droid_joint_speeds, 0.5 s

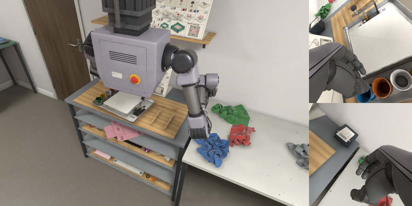R joints -13 21 132 15 -84 15, 380 -328 253, -8 0 -100, 100 -1 -8, 31, tips 15 24 124, 22 69 125, 5 70 125, -11 40 66, -27 38 59. L joints 29 27 60 48 -97 -101, 486 451 146, 0 21 -98, 0 98 21, 16, tips 15 -31 125, 22 -63 126, 5 -62 126, -11 -40 66, -27 -38 60. Torso joints 737. Base. Camera -714 -381 1019, 74 28 -61, 37 -93 2

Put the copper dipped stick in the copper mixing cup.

[-0.01, 0.02, 0.00, 0.01, 0.01, 0.01, 0.67, 0.000, 0.000, 0.000, 0.000, 0.000, 0.000, 0.000, 0.000, 0.000, 0.000, 0.000, 0.000, 0.000, 0.000, 0.000, -0.01, -0.01, 0.01, 0.00, 0.00, 0.01, 0.84, 0.000, 0.000, 0.000, 0.000, 0.000, 0.000, 0.000, 0.000, 0.000, 0.000, 0.000, 0.000, 0.000, 0.000, 0.000, 0.000, 0.120, 0.231, -0.134]
